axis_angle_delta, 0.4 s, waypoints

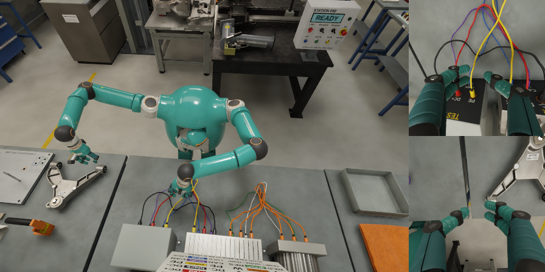R 340 -501 1076, 0 0 -100, -1 -100 0, 27, tips 0 -22 145, 12 22 146, -12 21 147. L 464 -22 1034, 4 -21 -98, 17 96 -20, 24, tips 0 21 146, 12 -20 147, -12 -20 146. Base. Camera 797 129 1972, -59 -5 -80, -8 100 0

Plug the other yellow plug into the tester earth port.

right position: 0.0 0.0 0.0; rotation: -0.99 -0.12 0.00 0.1; gripper: 2.6; thumb: 0.0 0.1 0.0; index: 0.0 0.0 0.0; middle: 0.0 -0.1 0.0
left position: -6.7 4.0 2.8; rotation: 0.16 0.97 -0.18 0.6; gripper: 2.4; thumb: 0.0 0.0 0.0; index: 0.0 0.0 0.0; middle: 0.0 0.0 0.0
